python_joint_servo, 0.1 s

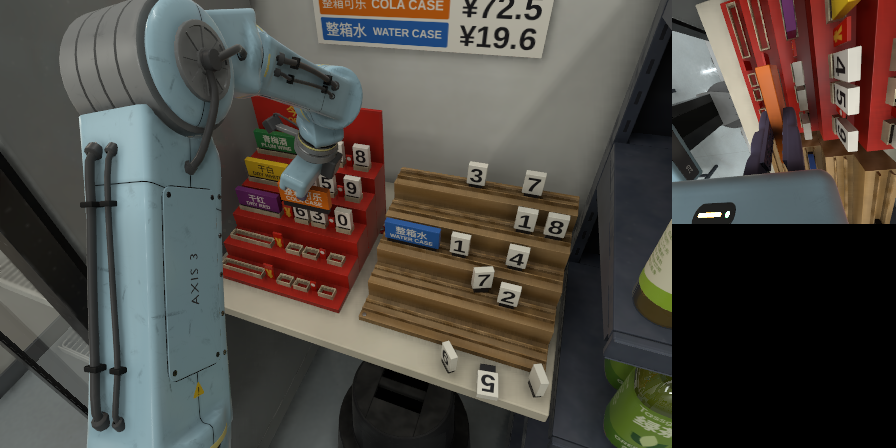R joints -24 36 -20 93 20 65 57, 591 167 195, 0 33 -94, 100 0 0, 11. Torso joints 576. Base. Camera 78 -176 678, 63 36 -69, 41 -91 -11
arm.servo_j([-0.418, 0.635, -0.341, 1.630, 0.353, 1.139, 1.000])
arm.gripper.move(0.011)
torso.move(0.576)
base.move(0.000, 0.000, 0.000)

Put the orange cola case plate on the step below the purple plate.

arm.servo_j([-0.517, 0.663, -0.328, 1.642, 0.411, 1.056, 1.095])
arm.gripper.move(0.007)
